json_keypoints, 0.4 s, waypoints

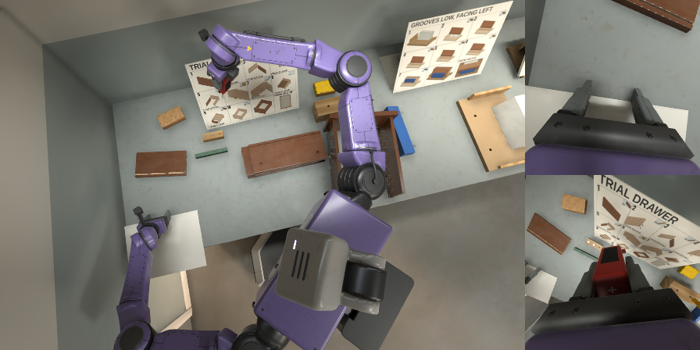R 594 -316 1179, 21 -2 -98, -7 -100 1, 46. L 607 186 837, 38 -35 -86, -67 -74 0, 70. Base. Camera 181 37 2008, 15 -19 -97, -82 -57 -1
{"right": {"points": [568.7, -313.1, 1295.8, 596.6, -282.7, 1178.4, 591.7, -348.7, 1178.8]}, "left": {"points": [561.0, 227.6, 940.5, 576.2, 152.8, 837.5, 636.8, 219.4, 837.5]}, "base": [0.0, 0.0, 0.000]}

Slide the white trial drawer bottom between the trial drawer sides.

{"right": {"points": [568.7, -312.2, 1297.0, 596.3, -286.9, 1179.6, 592.2, -343.1, 1180.0]}, "left": {"points": [557.8, 231.4, 965.3, 571.7, 157.1, 861.8, 632.1, 224.0, 861.1]}}
